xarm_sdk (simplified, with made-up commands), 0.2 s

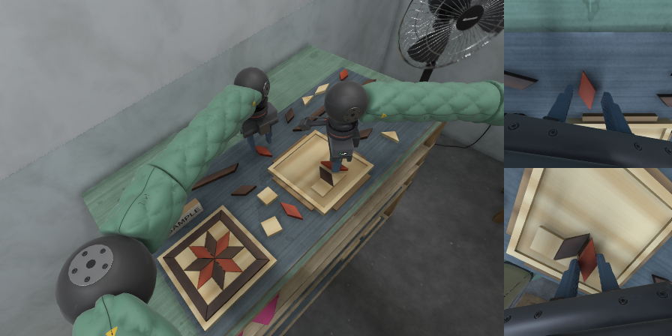R 599 -364 67, 0 0 -100, 67 -75 0, 28. L 815 -296 56, 0 0 -100, -29 -96 0, 45. Camera 381 62 668, 50 -35 -79, -70 -70 -13
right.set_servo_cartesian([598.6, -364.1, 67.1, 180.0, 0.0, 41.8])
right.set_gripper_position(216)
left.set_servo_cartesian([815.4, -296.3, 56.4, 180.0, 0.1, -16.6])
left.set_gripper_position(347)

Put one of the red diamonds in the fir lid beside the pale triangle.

right.set_servo_cartesian([598.7, -364.3, 60.4, 180.0, 0.0, 41.9])
right.set_gripper_position(144)
left.set_servo_cartesian([816.1, -295.6, 50.2, 180.0, 0.1, -16.1])
